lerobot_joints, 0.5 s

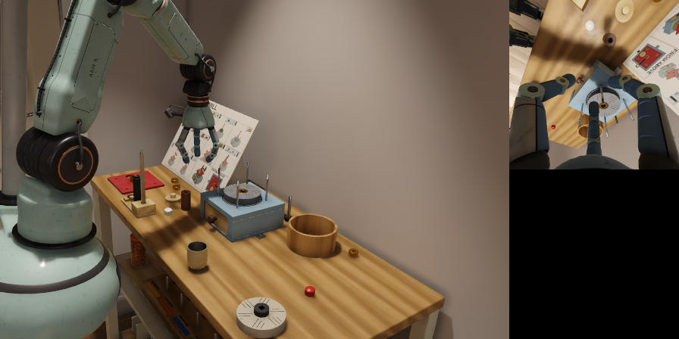R joints -21 10 116 -4 47 17, 378 148 200, 1 0 -100, 99 12 1, 52, tips 0 -40 147, 28 16 146, -27 15 146. Torso joints 283. Base. Camera -203 -941 641, 54 76 -36, 82 -57 5
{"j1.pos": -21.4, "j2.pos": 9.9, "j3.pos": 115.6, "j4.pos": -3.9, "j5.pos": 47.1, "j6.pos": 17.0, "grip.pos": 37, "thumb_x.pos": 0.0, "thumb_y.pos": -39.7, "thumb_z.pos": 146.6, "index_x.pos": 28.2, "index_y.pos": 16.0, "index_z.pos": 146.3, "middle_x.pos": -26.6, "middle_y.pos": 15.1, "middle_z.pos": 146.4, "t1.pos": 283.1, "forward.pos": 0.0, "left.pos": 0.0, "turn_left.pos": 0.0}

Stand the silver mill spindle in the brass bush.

{"j1.pos": -34.1, "j2.pos": 2.7, "j3.pos": 120.3, "j4.pos": -4.8, "j5.pos": 50.8, "j6.pos": 25.4, "grip.pos": 17, "thumb_x.pos": 0.0, "thumb_y.pos": -23.2, "thumb_z.pos": 144.1, "index_x.pos": 12.4, "index_y.pos": 7.3, "index_z.pos": 142.8, "middle_x.pos": -11.3, "middle_y.pos": 6.8, "middle_z.pos": 143.0, "t1.pos": 283.1, "forward.pos": -0.1, "left.pos": 0.1, "turn_left.pos": 0.0}
